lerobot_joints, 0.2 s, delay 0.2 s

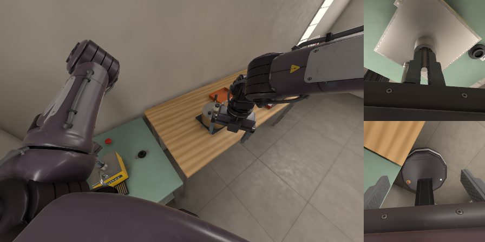R joints 150 3 -142 110 -28 44 -167, 442 -40 378, 0 0 -100, 0 -100 0, 110. L joints 107 19 119 116 58 6 -133, 217 496 173, -1 -13 -99, 100 -5 0, 9. Torso joints 856. Base. Camera 129 30 765, 62 23 -75, 34 -94 0
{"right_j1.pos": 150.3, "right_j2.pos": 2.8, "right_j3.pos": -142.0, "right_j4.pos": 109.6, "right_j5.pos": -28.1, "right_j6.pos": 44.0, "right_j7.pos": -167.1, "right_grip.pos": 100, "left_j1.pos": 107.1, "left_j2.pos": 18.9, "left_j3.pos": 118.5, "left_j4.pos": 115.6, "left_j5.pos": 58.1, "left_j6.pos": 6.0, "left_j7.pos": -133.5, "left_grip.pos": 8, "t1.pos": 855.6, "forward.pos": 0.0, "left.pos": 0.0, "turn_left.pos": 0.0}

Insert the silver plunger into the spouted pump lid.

{"right_j1.pos": 150.3, "right_j2.pos": 2.8, "right_j3.pos": -142.0, "right_j4.pos": 109.6, "right_j5.pos": -28.1, "right_j6.pos": 44.0, "right_j7.pos": -167.1, "right_grip.pos": 100, "left_j1.pos": 107.1, "left_j2.pos": 18.5, "left_j3.pos": 118.6, "left_j4.pos": 116.0, "left_j5.pos": 57.8, "left_j6.pos": 5.4, "left_j7.pos": -133.4, "left_grip.pos": 53, "t1.pos": 855.6, "forward.pos": -0.2, "left.pos": 0.0, "turn_left.pos": 0.0}
